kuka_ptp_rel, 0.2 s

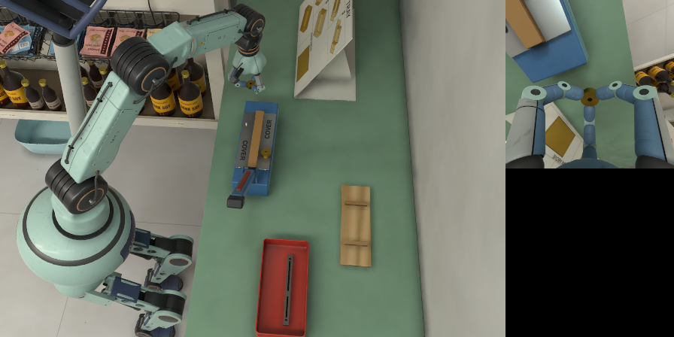R joints -48 27 77 -10 68 -76, 377 407 85, 1 -1 -100, -60 80 -1, 21, tips 0 -19 132, 16 9 132, -16 9 131. Torso joints 144. Base. Camera 512 -677 1334, -7 53 -84, 100 8 -4

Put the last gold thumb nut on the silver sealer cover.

PTP_REL {A1 1.71, A2 -4.40, A3 4.67, A4 0.35, A5 -0.49, A6 -24.25}
GRIP(6.6)
